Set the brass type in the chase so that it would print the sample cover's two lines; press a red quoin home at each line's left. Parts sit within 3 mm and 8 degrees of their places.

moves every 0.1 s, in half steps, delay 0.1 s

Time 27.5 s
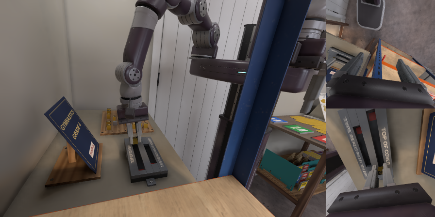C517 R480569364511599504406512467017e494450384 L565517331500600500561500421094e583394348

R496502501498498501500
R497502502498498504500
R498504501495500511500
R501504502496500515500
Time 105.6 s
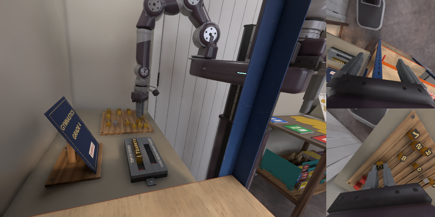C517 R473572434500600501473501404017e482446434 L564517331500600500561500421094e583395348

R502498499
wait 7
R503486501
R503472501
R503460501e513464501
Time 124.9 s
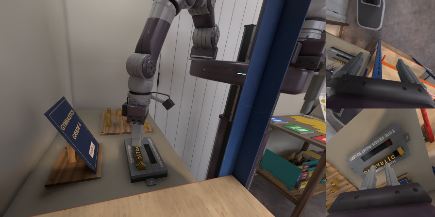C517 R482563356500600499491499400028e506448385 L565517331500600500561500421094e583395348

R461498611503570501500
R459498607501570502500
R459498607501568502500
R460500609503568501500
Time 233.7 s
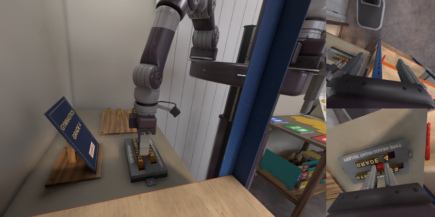C517 R489569350500600500526500403023e508452380 L565517331500600500561500421094e583395349

R501500502499500498486
hold
R499500503500500500500
hold
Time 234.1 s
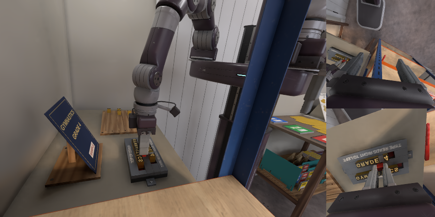C517 R489569350501600500526500403017e507452380 L565517331500600500561500421094e583395349

hold
hold
R499492503
R499484503
R501476502
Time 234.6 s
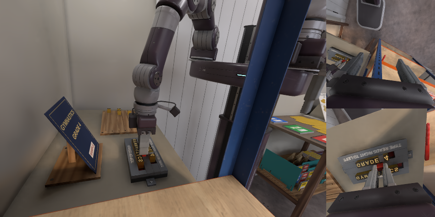C517 R489569350500600500526500403017e507452380 L565517331500600500561500421094e583395349

R502474503
R500476507502502506500
R499482513503504512500
R497488521503506522500
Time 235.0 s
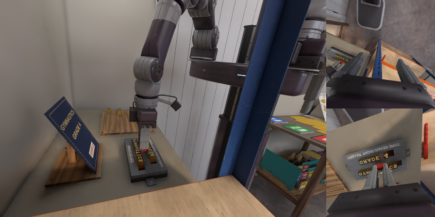C517 R489564351499600500525501403017e509447381 L565517331500600500561500421094e583395349

R499494530504508531500
R498494533506510537500
R499494534504510538500
R497496536501508540500
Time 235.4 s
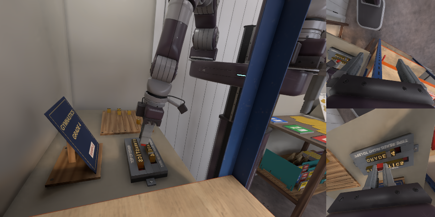C517 R488563356478598504519509402017e516445382 L565517331500600500561500421094e583395349

R496498537499508542500
R495500535496508541500
R495500535494508541500
R496502537491510540500
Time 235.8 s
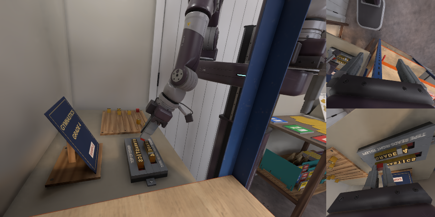C517 R487562364451587506509512401017e526450388 L565517331500600500561500421094e583395349

R497502536488510539500
R496502534488508539500e531540503
R497504531489508537500e525538490
R500504524489506527500e520534494 Le499500498
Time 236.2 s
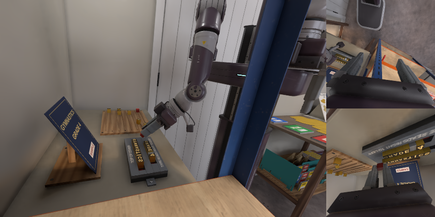C517 R487563371429570505499506400017e534458391 L565517331500600500561500421094e583395349

R500502517492504517500e511522495
R500510510e504522492
R501520504e502524496 Le504504502
R501518502500500500500
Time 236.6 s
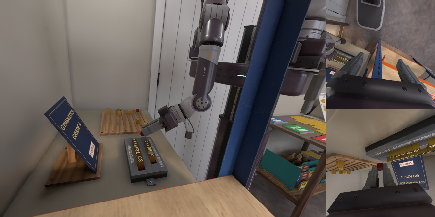C517 R486565374420559504495500400017e537464390 L565517331500600500561500421094e583395349

R501512502
R501508502
R499506503
R499504503
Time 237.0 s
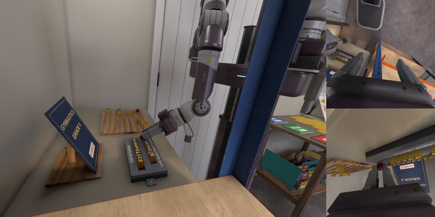C517 R486568374420559504495500400017e537468389 L565517331500600500561500421094e584395349

R501502502
hold
hold
R501498502500500500500
hold
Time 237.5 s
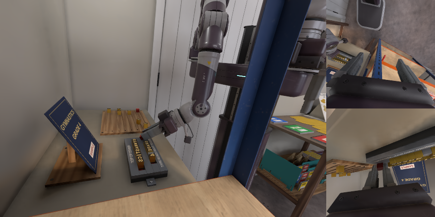C517 R486569374419559504495500400017e537468389 L565517331500600500561500421094e583395349

hold
hold
R499500503500500500510
R499500503500500500507
hold
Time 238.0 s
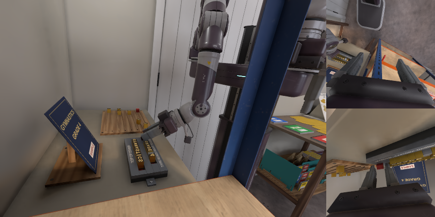C517 R486569375419559504495500400027e537468389 L565517331500600500561500421094e584395349

hold
R503496501
R506490501
R506482501501500497504
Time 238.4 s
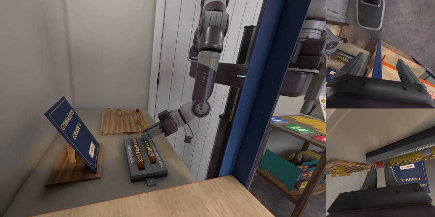C517 R487568374419559504495500400024e537468389 L565517331500600500561500421094e584395349

R504476502500500490500
R504478502504502481500
R502486503506502469500
R499492503508502461500
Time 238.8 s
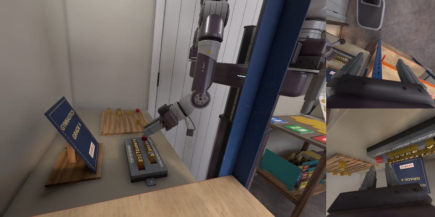C517 R488564374426567506495503400028e536461391 L565517331500600500561500421094e584395349

R498494504509504456500
R497496502509504453500
R498496501506504452500
R498496501504506452500
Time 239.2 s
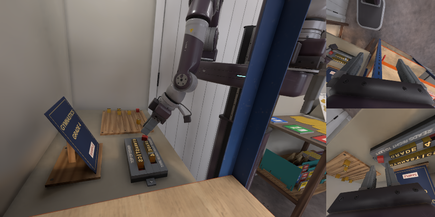C517 R487563375452587511495510401028e526449391 L565517331500600500561500421094e584395349

R498498501502508453500
R498498501499506452500
R498500501499506452500
R498502504496506452500
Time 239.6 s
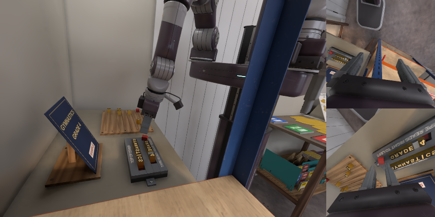C517 R486562375486598513495512401028e511441387 L565517331500600500561500421094e584395349

R499502503492506452500
R500502500490506453500
R501504502489504452500
R500504500486504451500
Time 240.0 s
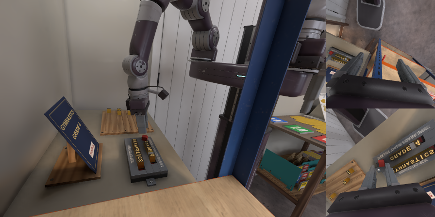C517 R486563375520598508495509401028e496443389 L565517331500600500561500421094e584395349

R499504498485504452500
R500504500486502458500
R500502500491502472500
R503500501493502483500
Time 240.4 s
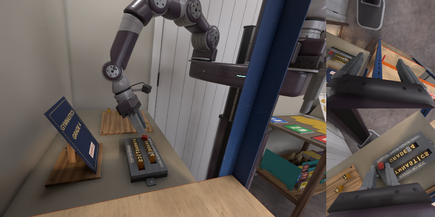C517 R485564375550587498495501400028e485453395 L564517331500600500561500421094e584395349

R504500502497500492500
hold
hold
hold
hold
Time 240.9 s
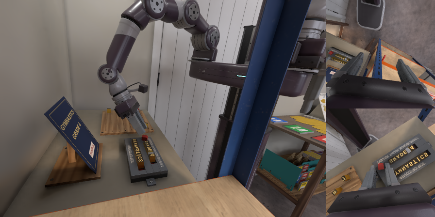C517 R485564375554584497494500400028e483456397 L565517331500600500561500421094e584395349

hold
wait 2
R503506501
R503514501500498500500
R503516501
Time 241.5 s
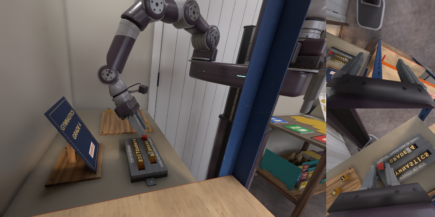C517 R485565375554584497495500400028e483457397 L565517331500600500561500421094e584395349

R506518501
R507516503
R504512502
R503508501
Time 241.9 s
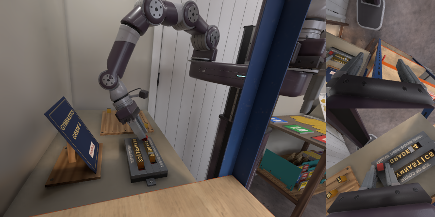C517 R486569375555584498495500400028e482461396 L565517331500600500561500421094e584395349

R503504501
hold
hold
R501498502500500500481
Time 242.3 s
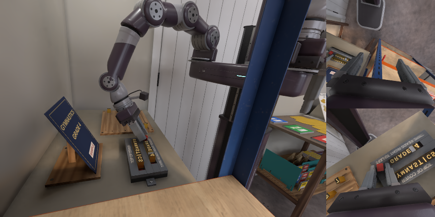C517 R486570375554584497495500400028e482462396 L565517331500600500561500421094e584395349

hold
hold
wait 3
R501492502
R501486502
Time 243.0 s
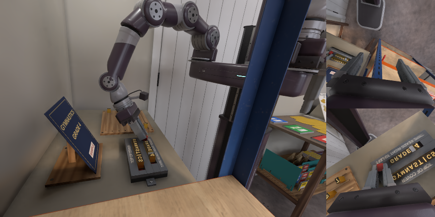C517 R486570375555584497495500400017e482462396 L565517331500600500561500421094e584395349

R501482502503500508500
R503482501504500517500
R502486499509500530500
R501490502514498542500
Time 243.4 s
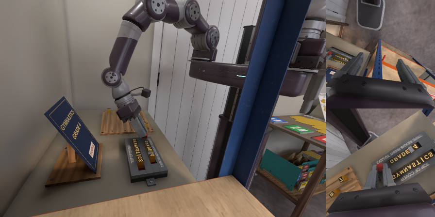C517 R486567375549587498495501400017e484456395 L564517331500600500561500421094e584395349

R502492503514496549500
R502492503513496551500
R501492502510494551500
R500494500509494549500
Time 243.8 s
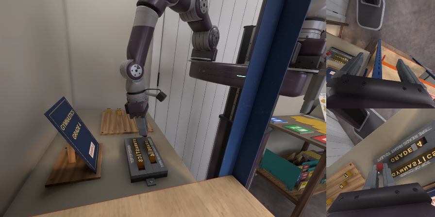C517 R486566375517598508495509401017e495445389 L565517331500600500561500421094e584395349

R502496499506494549500
R503496498504494548500
R502496499500494550500
R498498501497494553500
